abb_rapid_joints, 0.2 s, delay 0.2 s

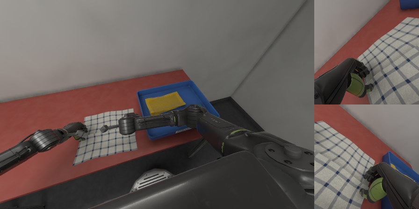R joints 50 11 -83 100 15 -94 88, 428 41 21, -1 1 -100, 100 -9 -1, 30, tips 15 23 124, 21 69 125, 4 68 125, -13 68 122, -28 70 109. L joints 55 69 -85 112 34 -46 59, 453 306 21, -1 1 -100, -100 9 1, 29, tips 15 -24 125, 21 -70 126, 4 -67 126, -13 -66 122, -28 -70 110. Torso joints 466. Base. Camera 95 -20 609, 59 -19 -78, -30 -96 0
T_ROB_R: MoveAbsJ [50.3,10.8,-83.1,100.5,14.9,-93.9,87.6], vmax, fine, tool0;
T_ROB_R: g_MoveTo 30.3;
T_ROB_R: Set_thumb [15.3,23.4,124.0];
T_ROB_R: Set_index [21.3,69.2,125.4];
T_ROB_R: Set_middle [3.7,68.3,125.1];
T_ROB_R: Set_ring [-12.7,67.7,122.2];
T_ROB_R: Set_little [-28.5,70.3,109.4];
T_ROB_L: MoveAbsJ [54.8,69.2,-84.8,111.6,33.8,-45.6,59.4], vmax, fine, tool0;
T_ROB_L: g_MoveTo 28.8;
T_ROB_L: Set_thumb [15.4,-24.5,124.5];
T_ROB_L: Set_index [21.0,-69.7,125.9];
T_ROB_L: Set_middle [3.9,-66.8,125.7];
T_ROB_L: Set_ring [-12.5,-66.5,122.2];
T_ROB_L: Set_little [-28.5,-70.1,109.9];
Set_torso [466.2];
Set_base [0.0,0.0,0.0];

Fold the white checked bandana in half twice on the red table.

T_ROB_R: MoveAbsJ [50.9,10.8,-82.4,101.2,15.5,-94.9,87.2], vmax, fine, tool0;
T_ROB_R: g_MoveTo 35.2;
T_ROB_R: Set_thumb [15.3,21.4,124.2];
T_ROB_R: Set_index [20.6,72.5,125.3];
T_ROB_R: Set_middle [3.6,72.2,124.8];
T_ROB_R: Set_ring [-12.7,71.9,121.3];
T_ROB_R: Set_little [-27.7,74.0,109.6];
T_ROB_L: MoveAbsJ [55.6,70.0,-84.4,112.7,35.0,-46.4,58.7], vmax, fine, tool0;
T_ROB_L: g_MoveTo 35.2;
T_ROB_L: Set_thumb [15.4,-22.0,124.6];
T_ROB_L: Set_index [21.0,-71.0,126.0];
T_ROB_L: Set_middle [4.5,-72.2,125.7];
T_ROB_L: Set_ring [-12.7,-72.4,121.2];
T_ROB_L: Set_little [-27.7,-74.9,109.1];
Set_base [-0.1,0.1,0.0];
